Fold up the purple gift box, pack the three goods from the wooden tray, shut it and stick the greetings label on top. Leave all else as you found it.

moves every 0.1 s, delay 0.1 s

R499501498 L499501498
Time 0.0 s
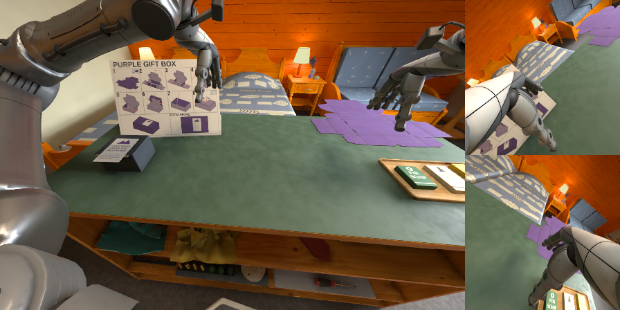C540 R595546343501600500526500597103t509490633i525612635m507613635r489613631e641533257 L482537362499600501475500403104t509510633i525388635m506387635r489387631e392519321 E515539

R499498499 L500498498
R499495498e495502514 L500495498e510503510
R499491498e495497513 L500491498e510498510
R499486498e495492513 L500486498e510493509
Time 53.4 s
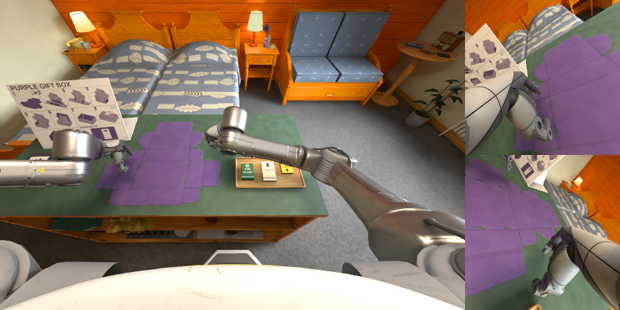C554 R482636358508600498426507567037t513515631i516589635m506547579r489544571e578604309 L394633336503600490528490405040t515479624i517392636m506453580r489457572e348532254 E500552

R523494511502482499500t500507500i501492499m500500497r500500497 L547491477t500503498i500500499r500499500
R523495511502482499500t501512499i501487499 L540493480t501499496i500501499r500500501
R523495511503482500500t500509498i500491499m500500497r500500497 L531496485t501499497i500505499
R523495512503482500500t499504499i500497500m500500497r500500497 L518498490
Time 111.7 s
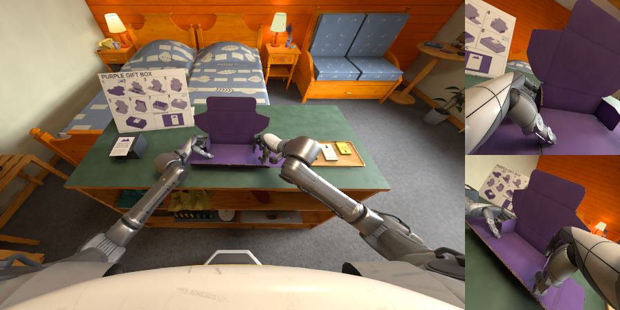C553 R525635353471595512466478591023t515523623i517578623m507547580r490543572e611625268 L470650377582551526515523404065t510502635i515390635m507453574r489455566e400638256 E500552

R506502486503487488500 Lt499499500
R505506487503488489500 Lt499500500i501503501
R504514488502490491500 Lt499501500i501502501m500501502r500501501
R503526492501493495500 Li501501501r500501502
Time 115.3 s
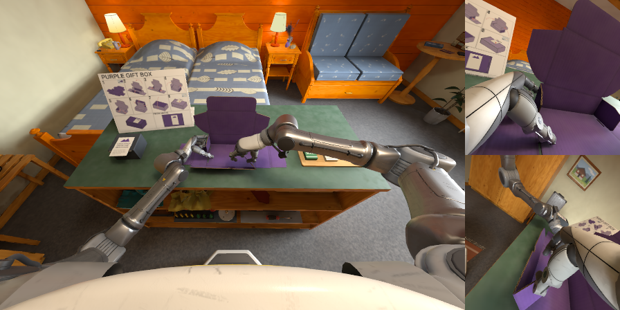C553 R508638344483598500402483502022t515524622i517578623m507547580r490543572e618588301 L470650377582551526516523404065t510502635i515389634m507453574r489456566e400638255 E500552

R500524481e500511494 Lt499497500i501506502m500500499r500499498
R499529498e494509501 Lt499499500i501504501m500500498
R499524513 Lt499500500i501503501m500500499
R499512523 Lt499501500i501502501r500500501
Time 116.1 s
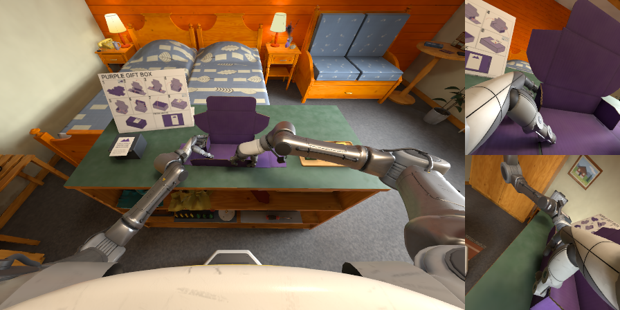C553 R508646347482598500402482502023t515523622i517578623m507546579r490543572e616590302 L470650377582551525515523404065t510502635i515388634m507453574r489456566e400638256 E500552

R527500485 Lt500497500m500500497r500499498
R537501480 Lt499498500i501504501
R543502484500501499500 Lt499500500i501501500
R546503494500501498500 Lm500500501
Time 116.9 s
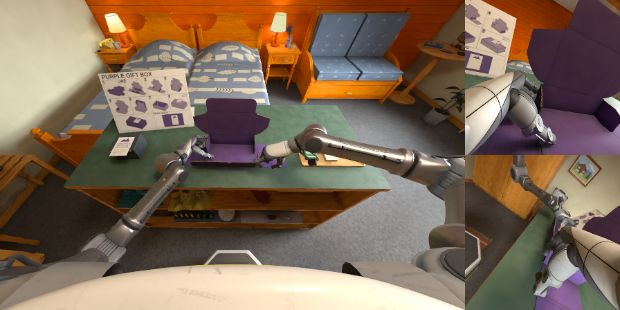C553 R538647345485599500401485504024t515522623i517578623m507547581r490543572e633581287 L470650377582551526516524404065t510502635i515390635m507453575r489456566e400638256 E500552

R530507539492500500500 Lm500500502r500500502
R528507542491500501500
R527508541491499501500
R525507538492499500500e464506538
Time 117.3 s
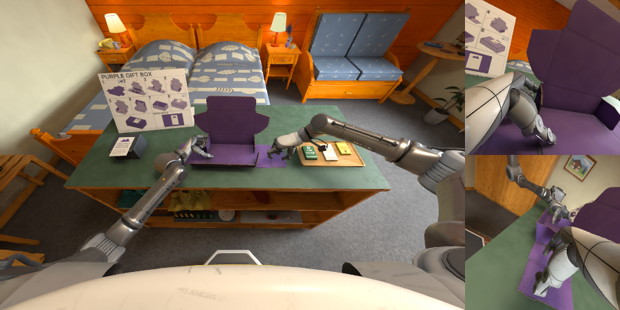C553 R551650359484598489401485506024t515522623i517578623m507547581r490543572e629582293 L470650377582551525515523404066t510503634i515388634m507453577r489456569e399638256 E500552

R519506529494500500500 Li501501501
R509503515497500499500 Lm500500501r500500501
hold
hold
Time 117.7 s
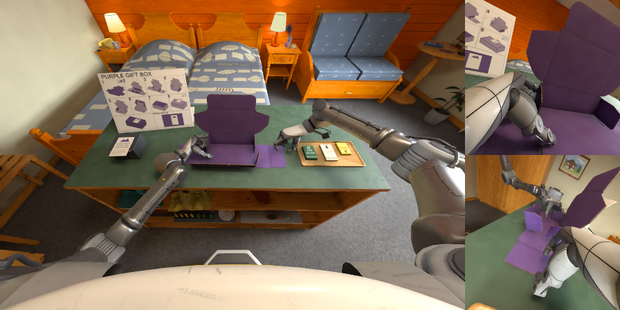C553 R559652371482596480402483507024t515522623i517578623m507547581r490543572e620583301 L470650376582551525515523404067t510503634i515387634m507453578r489456569e399638255 E500552

hold
hold
R499506495500502500500
R498511491500503500500 L501511497
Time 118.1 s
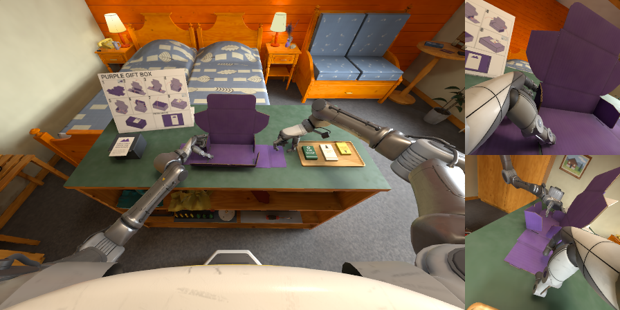C553 R559652371483597480401484507024t515522623i517578623m507547581r490543572e620583301 L470650376582551525515523404067t510502634i515386633m507453578r489456570e399637256 E500552

R498513489500504500500
R497512490500503500500
R495509493500502500500
R493507497
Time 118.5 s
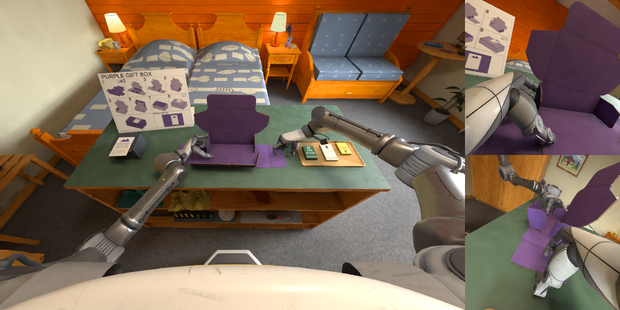C553 R559657367482597481402484511024t515522623i517578623m507547581r490543572e622585298 L470650376582551525514523404066t510501634i515386633m507453578r489456570e399638256 E500552

R491504499 Li502503501
R490503500t500501500
R492503500
hold
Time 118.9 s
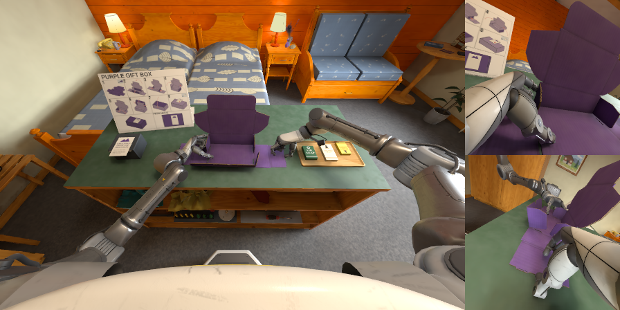C553 R556657367483597481402485512027t515520622i517578623m507547581r490543572e622586298 L470650376582551525514523404065t510501635i515386633m507453578r489456570e399637256 E500552

R496503499t501504501 L501511499
R496502499t501505501
R496501499t501506501
R496499499t501507500
R497498499t501508500
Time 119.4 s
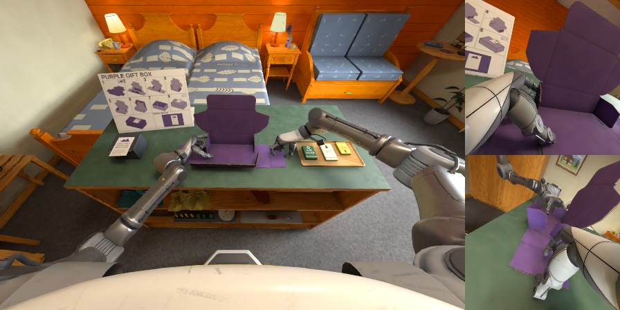C553 R556657367483597481402485512028t514519622i517578623m507547581r490543572e622586298 L470650376582551525514523404066t510501635i515386633m507453578r489456570e398637256 E500552

R497497499t502509499 Lm500500501
R497496499t502510499
R496495499
R496493500500500502500t502511498
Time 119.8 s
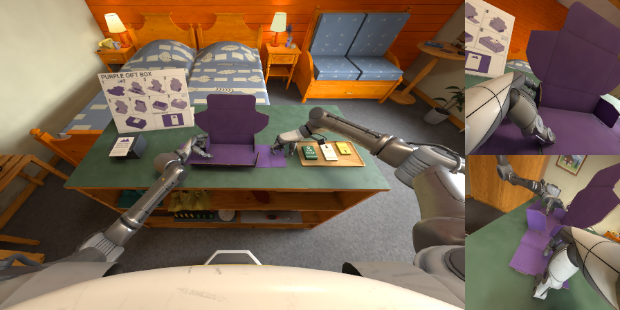C553 R556655367482597481402484512027t514519623i517578623m507547581r490543572e622585298 L470650376582551525514523404066t510502634i515386633m507453579r489456570e398637256 E500552

R496492500501500504500
R496492499501500506500t502512498
R496491499501499507500t502512498e493502506
R496490499501499508500t502513497
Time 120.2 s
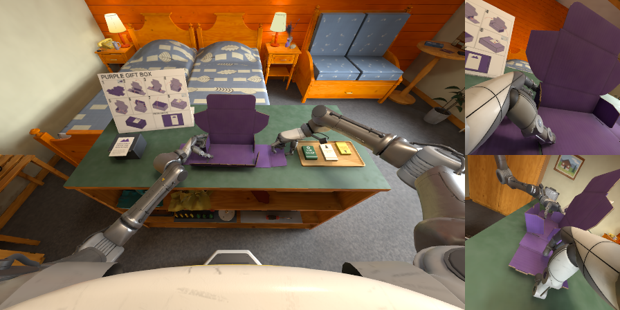C553 R556652367478596482403480512027t514519623i517578623m507547581r490543572e623585297 L470650376582551525514523404066t510501634i515386633m507453579r489456570e398637256 E500552

R496489499501500508500
R495493499501500507500t503513497
R494498499500500506500
R493495499501500507500
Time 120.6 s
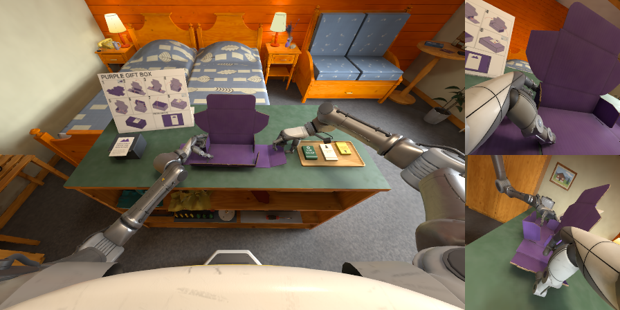C553 R555648367469594483405471512023t515523621i517578623m507547581r490543572e624585295 L470650376582551525514523404066t510501634i515386633m507453579r489456570e398637256 E500552

R492489499503500509500t501508499
R490485499504501510500t501507500
R489485499505502510500t501505500
R487486499506502509500t500502501
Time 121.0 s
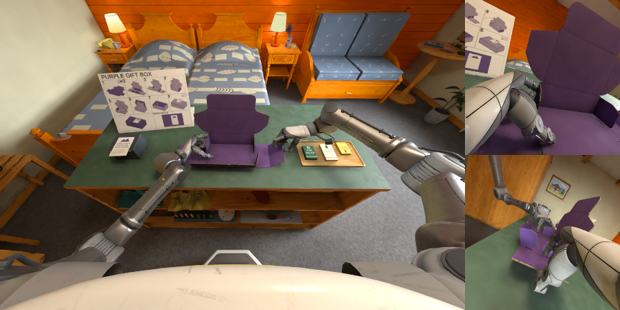C553 R553644367459590487409460511018t516529621i517578623m507547581r490543572e625587293 L470650376582551525514523404066t510501634i515386633m507453579r489456570e398637256 E500552

R486488499507503507500t500500501
R484490499507503504500t500499501
R485492499506503501500t500498501e498499503
R497496499503502496500t500497501
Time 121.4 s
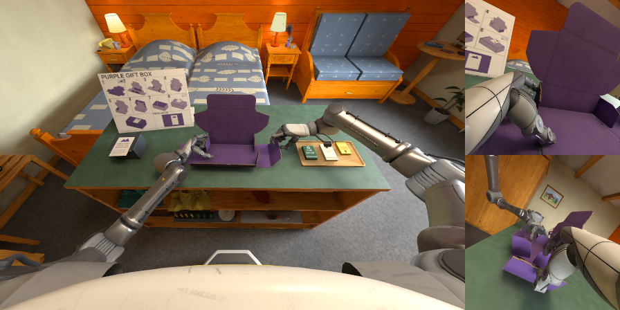C553 R548638367450587497413451510018t516528621i517578623m507547581r490543572e628589289 L470650376582551525514523404066t510501634i515386633m507453579r489456570e398637256 E500552

R512503499501501491500t500497501
R522516499499500487500t500498501
R524527499498500484500t500498500
R521535499499501484500
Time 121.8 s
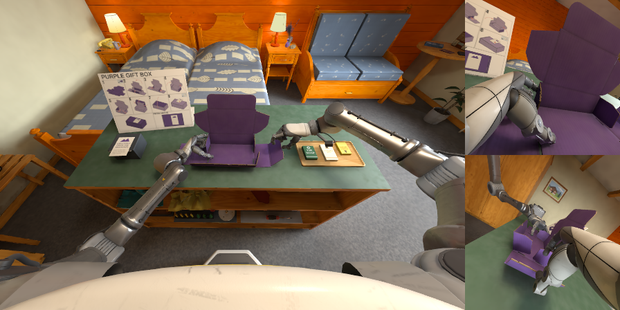C553 R552640367460592499409460511022t515524623i517578623m507547581r490543572e630584289 L470650376582551525515523404066t510501634i515386633m507453579r489456570e399637256 E500552

R516538499500501485500e490502512
R507533499500500489500e488504513
R499523500500500492500
R493513499
